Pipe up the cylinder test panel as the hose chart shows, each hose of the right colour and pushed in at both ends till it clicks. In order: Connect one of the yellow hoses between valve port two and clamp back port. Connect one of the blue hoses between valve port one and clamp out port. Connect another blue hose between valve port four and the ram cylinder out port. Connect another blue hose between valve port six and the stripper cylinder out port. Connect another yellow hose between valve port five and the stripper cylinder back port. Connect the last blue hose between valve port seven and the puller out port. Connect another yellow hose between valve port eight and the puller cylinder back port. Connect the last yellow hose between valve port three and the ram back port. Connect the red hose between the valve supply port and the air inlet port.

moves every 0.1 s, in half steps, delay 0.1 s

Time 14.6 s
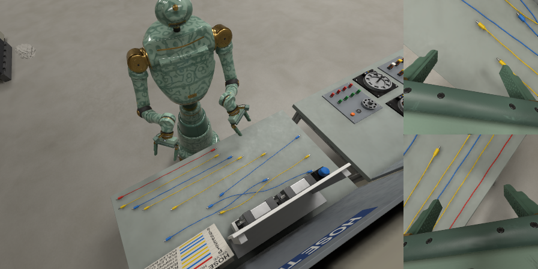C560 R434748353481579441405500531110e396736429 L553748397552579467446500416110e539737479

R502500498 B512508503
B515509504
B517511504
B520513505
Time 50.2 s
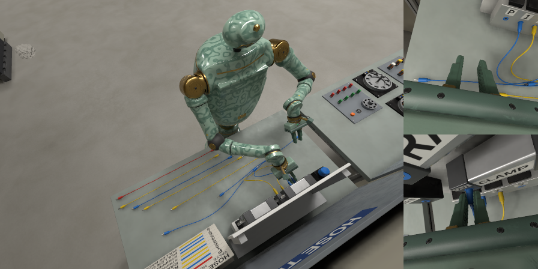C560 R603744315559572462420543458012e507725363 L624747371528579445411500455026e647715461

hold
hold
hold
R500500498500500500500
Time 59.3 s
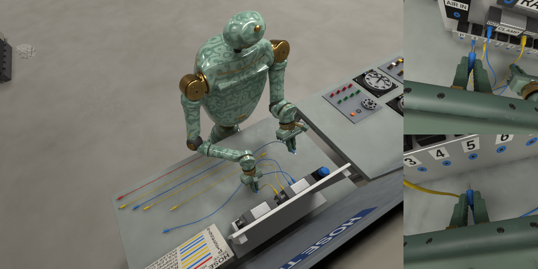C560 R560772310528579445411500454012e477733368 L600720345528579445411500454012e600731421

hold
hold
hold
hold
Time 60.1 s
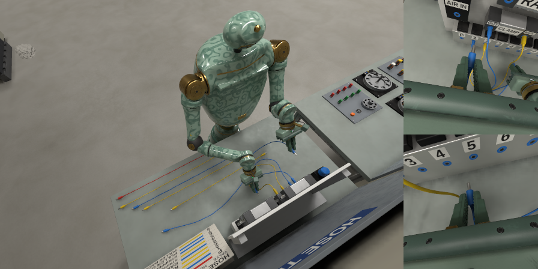C560 R561772309528579445411500454012e479733367 L600720345528579445411500454012e600731421

R551506482
R533502481
R519498479
R511498477
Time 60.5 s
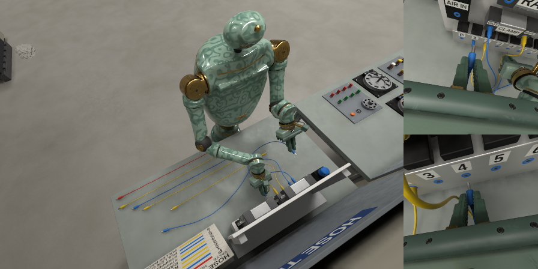C560 R572774305528579445411500454012e490731365 L600720345528579445411500454012e600731421

R509498480
R509496482
R509498480
R511498474
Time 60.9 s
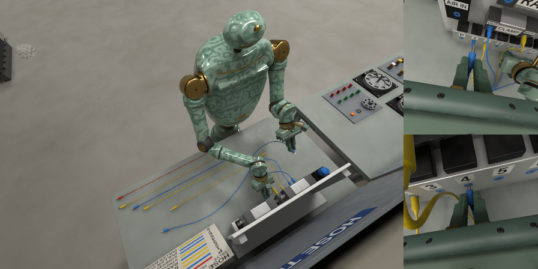C560 R574773302528579445411500454012e493729363 L600720345528579445411500454012e600731421

R511498474
R511498474e511484481
hold
R503498488
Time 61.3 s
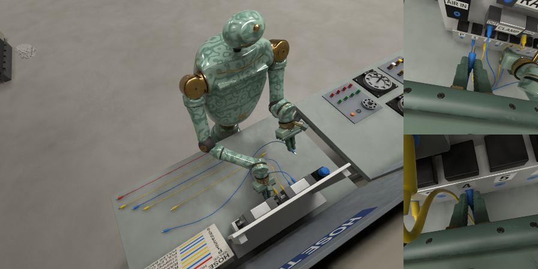C560 R575773300528579445411499454012e495728361 L600720346529579445411500454012e600731421

R500498494500500498500
R500498496
hold
hold
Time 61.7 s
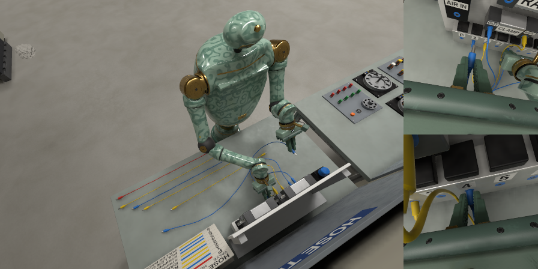C560 R575773300529579445412500453012e494728361 L600720345528579445411500454012e600731421

hold
R500500500500500500500
hold
hold
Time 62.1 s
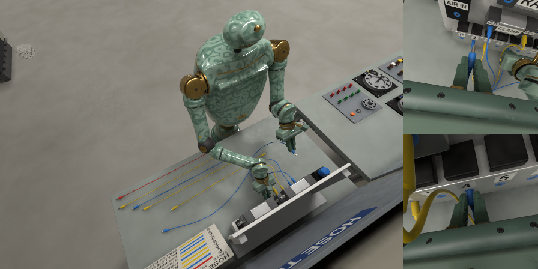C560 R575773300529578445412500453012e494728361 L600720345528579445411500454012e600731421

hold
R500500500502500500514
hold
hold
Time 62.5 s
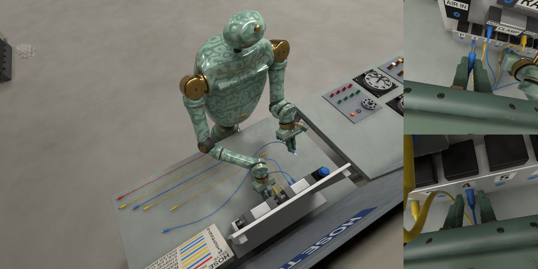C560 R575774300529578445412500453026e493728361 L600720345528579445411500454012e600731421

R487490523 L502496494
R470480555 L503494484
R459472578 L503492478
R454468582 L503490476
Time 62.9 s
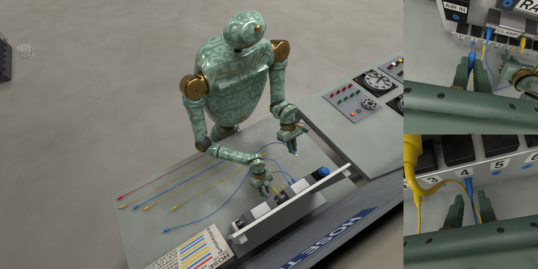C560 R571771307529578445412500453026e489730364 L601719343528579446411500454012e600730420

R447460572e448522540 L505490476
R440452559e447514532 L505492476
R436444547e451510530 L505492476
R434438539e455508528 L505490476
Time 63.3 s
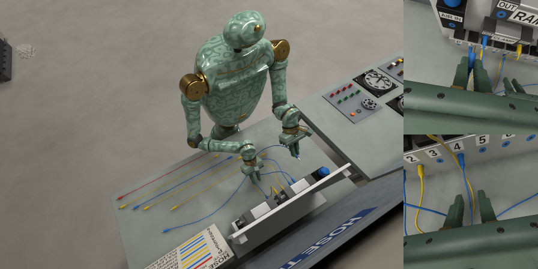C560 R559761321529578445412500453026e478735373 L602718337528579446411501454012e602727416

R432436537e459506526 L505490478
R434436537 L505492478
R451456526 L503494484
R478480511
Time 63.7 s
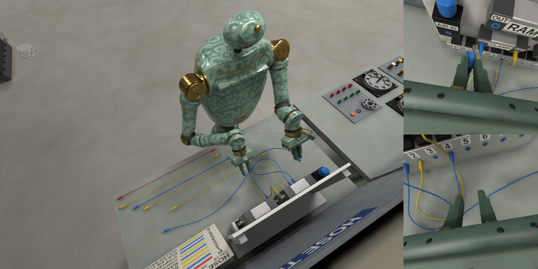C560 R545748328530578445412501453026e468737379 L603716332528579446411501454012e604723412

R496496502
hold
hold
hold
hold
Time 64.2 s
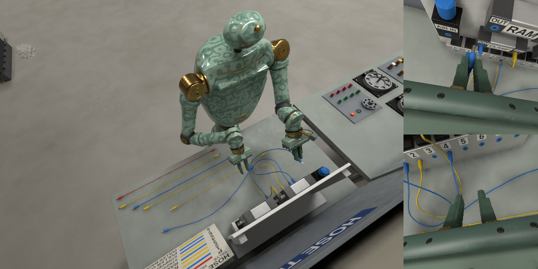C560 R544747329529579445411500454026e467737380 L603716332528579445411500454012e604723411

L498498502
hold
hold
L489504476504498502500
L480510455506498504500
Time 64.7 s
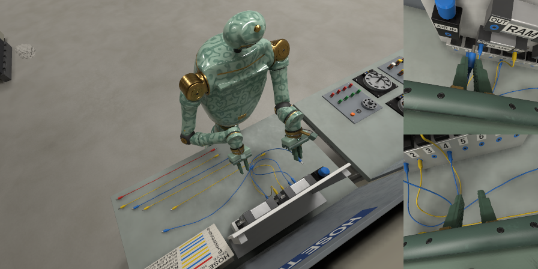C560 R544747329529579445411500454026e467737380 L603716332528579445411500454012e604723411

L480510447508498506500
L486506453506498504500e503466468
L496502462
L507500472
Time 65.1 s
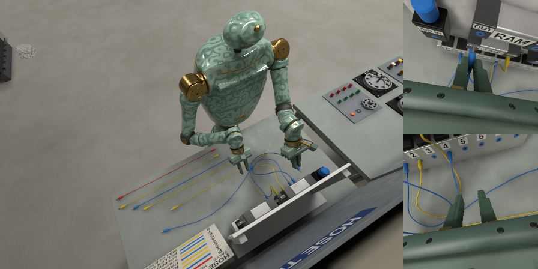C560 R544747329529579445411500454026e467737380 L599718322527583451412501453012e603716404

L511498479
L511498481
L509498482
L509500480
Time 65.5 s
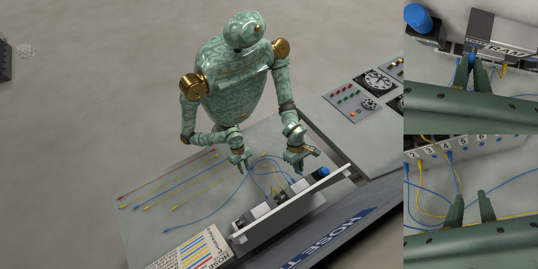C560 R544747329529579445411500454026e467737380 L601718317527583451412500452012e605713401

L511500476
L513500475
L513500475
hold
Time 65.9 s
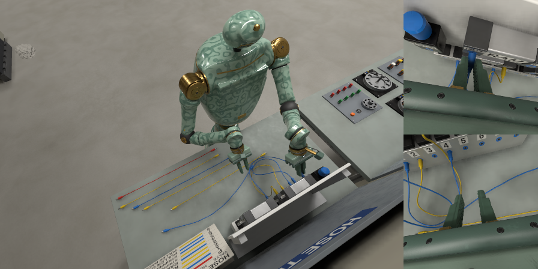C560 R544747329529578445411500454026e467737380 L602718314527583452412501453012e606710399

L504500490
L500500498
L500500500
hold
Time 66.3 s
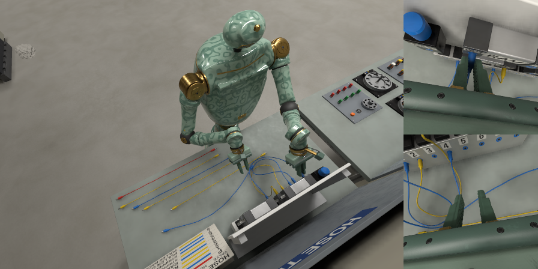C560 R544747329529579445411500454026e467737380 L602718314527583451412501452012e606710400

L500498498498500500500
hold
L500500500500500500500
hold
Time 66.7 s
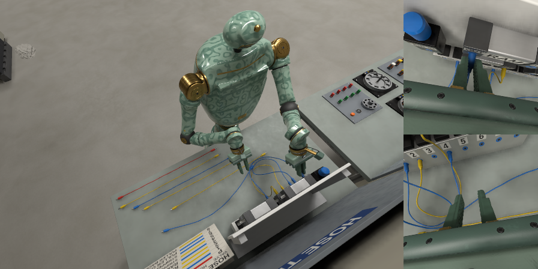C560 R544747329529579445411500454026e467737380 L602718314527583451412500452012e606711400

hold
hold
L500500500500500500515
hold
hold
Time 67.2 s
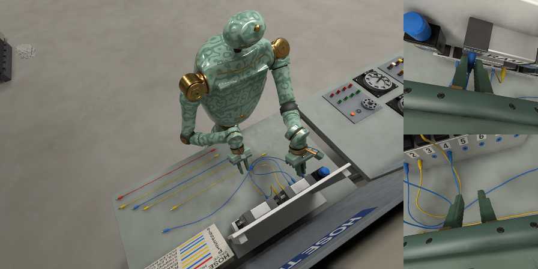C560 R544747329529579445411500454026e467737380 L602718314527583451412500452026e606711400

hold
L498498504
R500490494500510500500 L485492533
R499480486500524500500 L469484571
R497472482500532500500 L484488587498488500500
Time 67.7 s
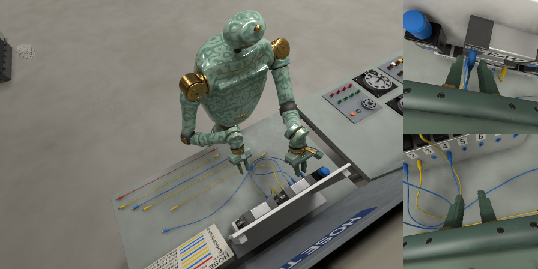C560 R544746328527579445410500456026e469737380 L601717317527583451412500453027e605713401

R497470482500532500500 L511502578498474498500
R499470478500532500500 L533518565500464496500
R499472478500534500500 L545526558500462496500e482534537
R497472478500534500500 L551530560498460496500e492532538
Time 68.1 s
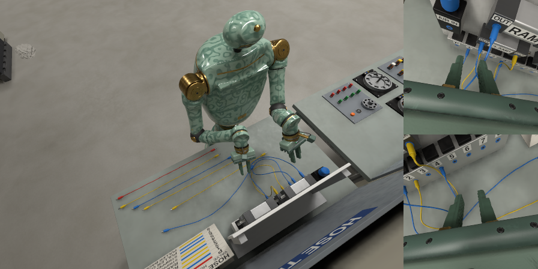C560 R544741324514579440403501478026e484739384 L601718333534582454420500440027e595723409

R497472482500532502500 L551530562498460496500e490530538
R497472482498532502500 L549528562500460498500e488526537
R495472482498534500500 L549528560500460498500e490524536
R495472480500534500500e554482492 L549528560498460496500e484524537
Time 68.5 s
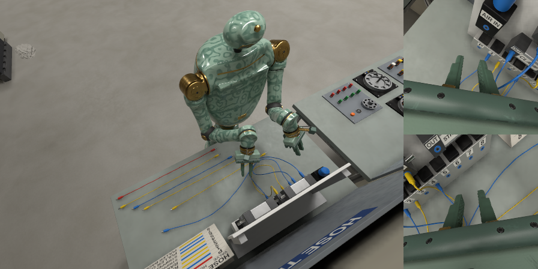C560 R543735320499579439400500502026e498738385 L612724345547580464440500420027e593729417

R497472482500532500500e547480484 L547528560498462496500e482522537
R499480488498520500500e529486487 L532518541500474498500
Re512494495 L513508517500488498500
R498498500500502500500
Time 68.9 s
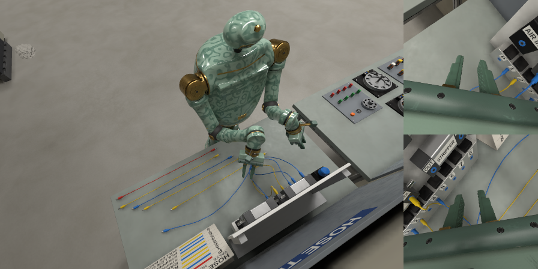C560 R543730316486579440403500523026e508734383 L621729357556579476461499408027e591733424

hold
hold
hold
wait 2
Le512498499
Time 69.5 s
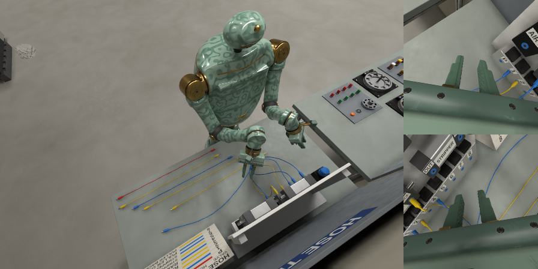C560 R542730316486579440403500524026e509734384 L621729357557579477463500407027e591734425

Le524498499
Le524498499
hold
hold
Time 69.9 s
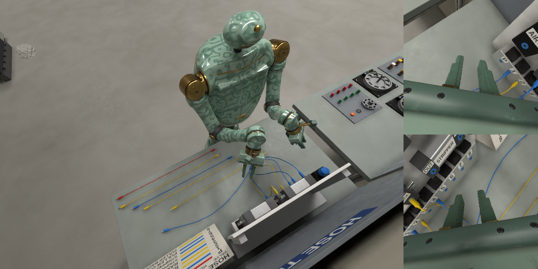C560 R542730316485579440403500524026e509734384 L621729357557579477463500407027e594733425

hold
Re492500490
Re485500483
Re483500479
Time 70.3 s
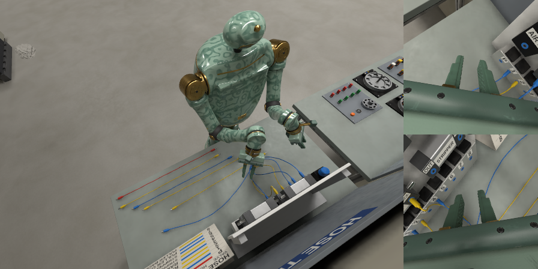C560 R542729316485579440403500524026e508734383 L621729357557579477463500407027e594733425

hold
Re492498490
hold
hold
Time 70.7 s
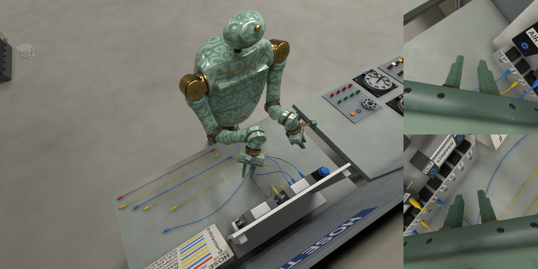C560 R542730316485579440403500524026e506734380 L621729357557579477463500407027e594733425

hold
B500499500
B500495500
B499490500
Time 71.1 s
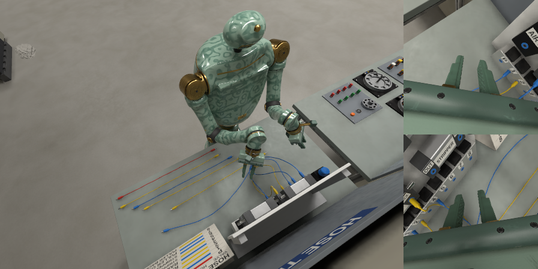C560 R542729316485579440403500524026e505734379 L621730357557579477463500407027e594733425

B498484500
B498478500
B497472500
B497467500
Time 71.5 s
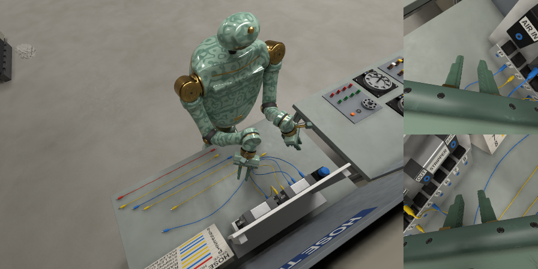C560 R535729313485579440403500524026e499734377 L614729354557579477463500407027e588733422

B496463500
B496459500
B495455500
B495451499
